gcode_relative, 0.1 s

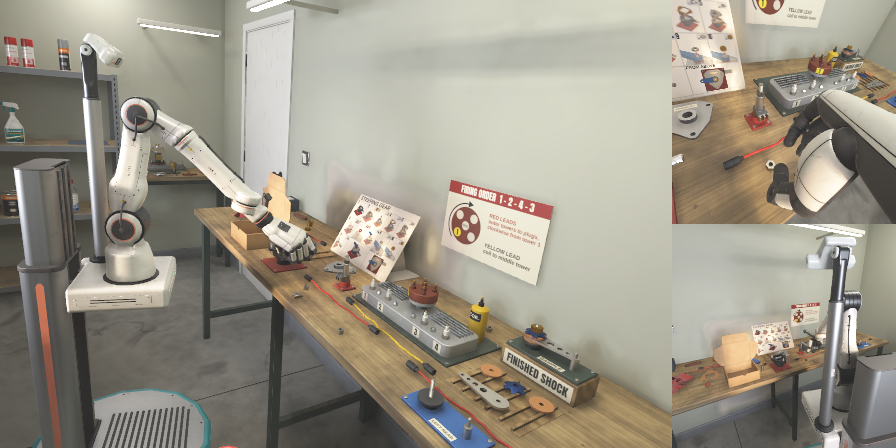R 618 -17 116, 26 30 -92, 83 -55 5, 16, tips 24 40 154, 25 93 156, 9 62 105, -14 57 94, -30 56 85. Base. Camera 338 -1469 681, 26 93 -27, 96 -25 8

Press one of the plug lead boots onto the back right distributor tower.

G91 G1 X0.7 Y1.8 Z-3.3 A0.5 B0.2 C3.5 S16.9
